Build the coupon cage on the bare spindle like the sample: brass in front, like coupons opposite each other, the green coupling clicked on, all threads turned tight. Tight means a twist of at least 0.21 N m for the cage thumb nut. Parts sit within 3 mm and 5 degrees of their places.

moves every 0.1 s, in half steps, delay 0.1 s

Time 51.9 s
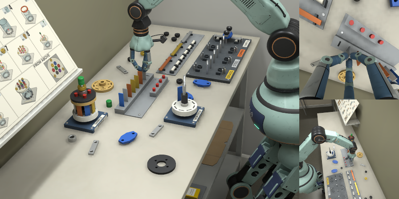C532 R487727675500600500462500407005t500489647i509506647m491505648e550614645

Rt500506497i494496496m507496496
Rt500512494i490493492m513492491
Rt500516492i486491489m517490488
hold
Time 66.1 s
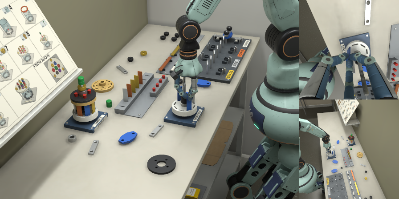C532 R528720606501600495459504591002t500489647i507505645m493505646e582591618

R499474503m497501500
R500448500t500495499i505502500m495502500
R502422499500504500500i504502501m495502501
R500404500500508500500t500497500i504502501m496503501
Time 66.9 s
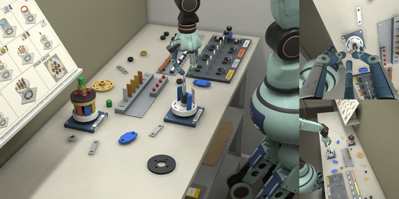C532 R526695607501600496470504595018t500482647i515508646m485509647e598586622

R396530546504536499500
R394540547504536500500i501500500
R400544546503534501500
R400548546503536501500
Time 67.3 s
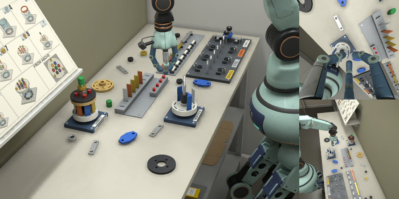C532 R505699616501600498495502600019t500482647i515509646m485509647e579592621

R403552547503536503500
R407554548503534503500
R412556548503534501500
R421554545501530502500
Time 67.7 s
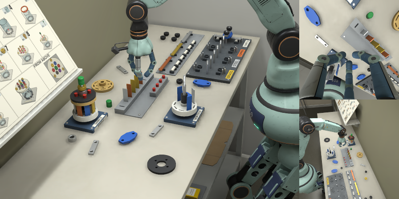C532 R484709626501600500522500598019t500482647i516509646m485509647e559603623

R440548539501520502500
R462536528501510502500
R480522514
hold
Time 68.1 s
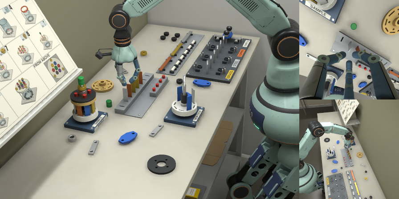C532 R471719635501600500537500593019t500482647i516509646m485509647e546614627

R500500500501500502500
hold
R500502500
R500516500
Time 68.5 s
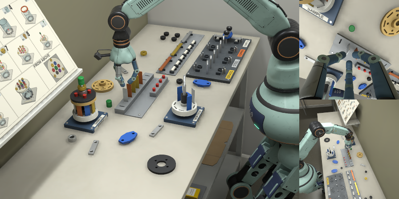C532 R470720635500600500538500593019t500482647i516509646m485509647e546615627

R499530498
R499532498
R500528500t500506500i496498500m504497500
R502518499
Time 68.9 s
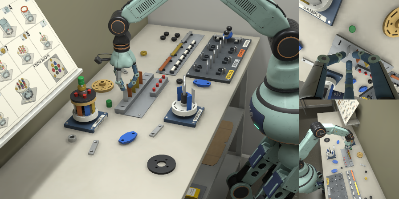C532 R470725635500600500538500593019t500482647i516509646m485509647e544617627

Rt500506500m505497500
R500500500t500506500i496498500m505497500
Rt500506500i496498501m505497500
Rt500501499i498499500m501500499
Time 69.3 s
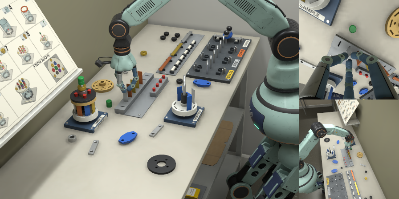C532 R470727635500600500538500593008t500489647i512507647m489506647e543618627

Rt500505496i495496496m507496495
Rt500510494i489492492m513492492
Rt500514492i486491490m515489489
Rm513490491
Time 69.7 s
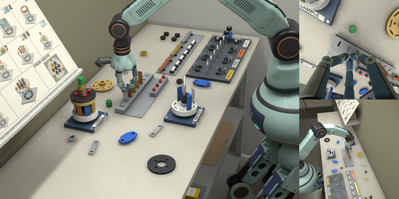C532 R470727635500600500538500593002t500491646i508506645m494505645e543618628

hold
R500496500
R500478500500506500500
R502454499500512500500
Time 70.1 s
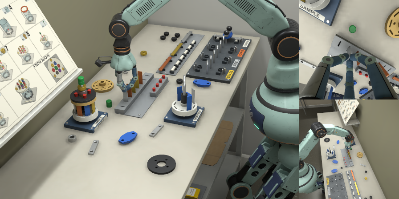C532 R470726635500600500538500592000t500491646i507505645m495505645e543618628

R519434488500520500500
R540426476500528500500
R564432460500534500500
R581448450500536500500
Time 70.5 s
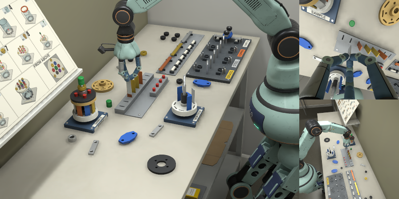C532 R476712632499600500553500585000t500491646i507505644m495505645e551610626

R592462444500538500500
R595474442499536498500
R598486444499536498500
R599496445499536498500
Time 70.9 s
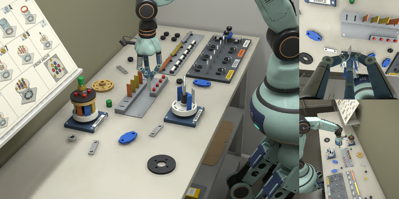C532 R496705619499600500574501567000t500491646i507505644m495505645e568597621

R597510451499536498500i490492493
R586524461499532498500
R556534480499526498500
R529538497499518498500
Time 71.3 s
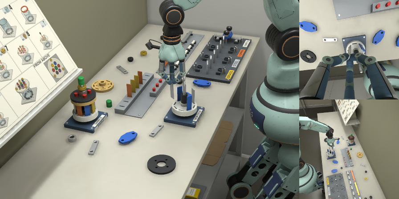C532 R515708610499600501589501546000t500491646i507505644m495505645e582591619

R510526503499510498500
hold
hold
hold
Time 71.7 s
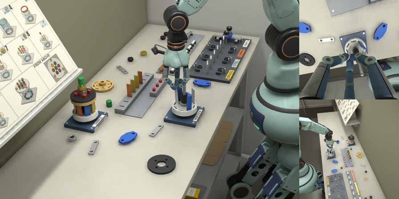C532 R518712610500600500592500540000t500491646i507505644m495505645e581591619

R498502501499500503500
R497506499496500506500
R499508498495500509500
R499508498
